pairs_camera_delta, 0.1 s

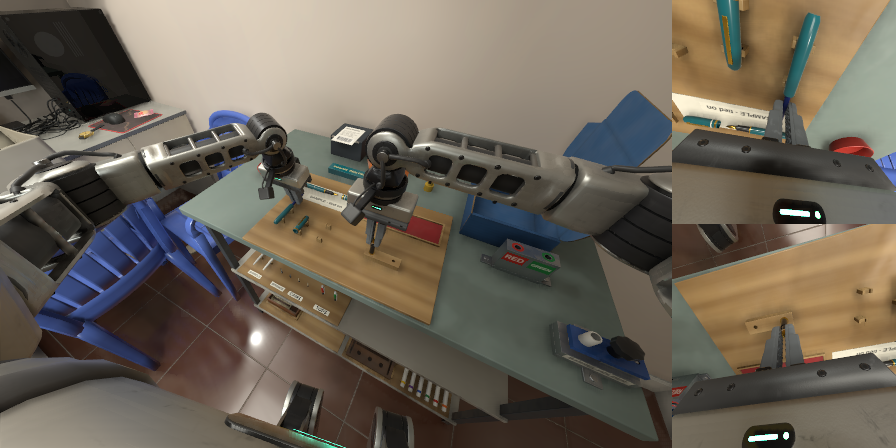R 79 30 463, 0 69 73, -89 -33 32, 6. L -108 -70 608, 12 48 87, -89 -34 31, 6. Base. Head 14 47. Camera 431, 0 -68 -73

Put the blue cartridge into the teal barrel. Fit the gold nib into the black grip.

R: position x=+0 y=+4 z=+4 grip=-6 | L: position x=-1 y=+2 z=-2 grip=-6 | base forward=+0 left=+0 turn_left=+0.0 | head pan=+0.1 tilt=-0.1
